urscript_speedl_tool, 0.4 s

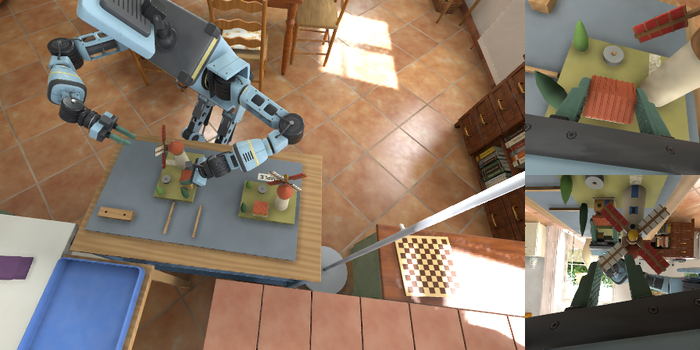R -487 849 573, 83 50 -24, 13 25 96, 32. L -288 985 485, -77 63 10, 13 0 99, 57. Base. Camera 1862, 4 89 45, 100 -4 0

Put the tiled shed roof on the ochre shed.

speedl(in_tool([0.000, 0.000, 0.000, 0.00, 0.00, 0.00]), a=5) # right
rq_move(181) # right
speedl(in_tool([-0.011, 0.005, 0.022, 0.00, 0.00, 0.00]), a=5) # left
rq_move(146) # left
set_base([0.000, 0.000, 0.000])
